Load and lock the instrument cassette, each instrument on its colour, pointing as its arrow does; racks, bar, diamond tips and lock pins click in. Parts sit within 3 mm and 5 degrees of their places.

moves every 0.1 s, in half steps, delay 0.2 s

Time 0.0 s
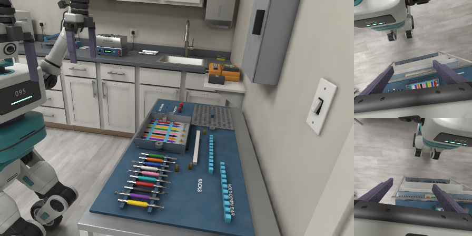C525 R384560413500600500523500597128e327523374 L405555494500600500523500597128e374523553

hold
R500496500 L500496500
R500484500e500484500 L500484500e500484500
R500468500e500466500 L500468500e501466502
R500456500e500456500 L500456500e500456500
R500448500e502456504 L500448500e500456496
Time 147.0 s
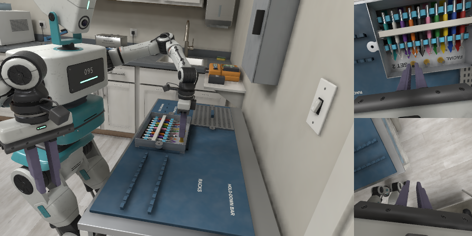C525 R431598352500600500437500422022e362555336 L513624469500600500514500599022e488538537

hold
L500508500
L500518500
L500522500
L500520500
L500512500
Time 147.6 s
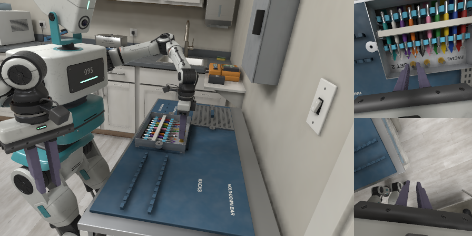C525 R431598352500600500437500422022e362555336 L513626469500600500514500599022e489538537

hold
hold
L500500500500500500478
hold
hold
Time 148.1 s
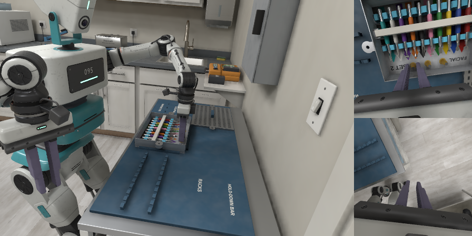C525 R431598352500600500437500422022e362555336 L513629469500600500514500599022e489540537

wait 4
L500498500
hold
hold
L500498500500500500510
L500498500500500500508
hold
hold
hold
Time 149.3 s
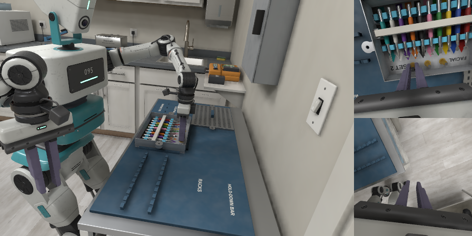C525 R431598352500600500437500422022e362555336 L513629469500600500514500599014e489540537

hold
L500500500
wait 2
L500478500
L501456502500502500512
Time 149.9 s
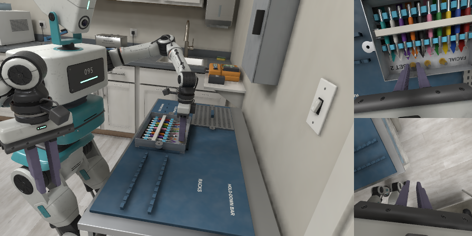C525 R431598352500600500437500422022e362555336 L513628469500600500514500599022e489540537

L508448514500510500500
L519454529500518500500
L535472555498532501500e490496542
L548488575500546500500e489506555
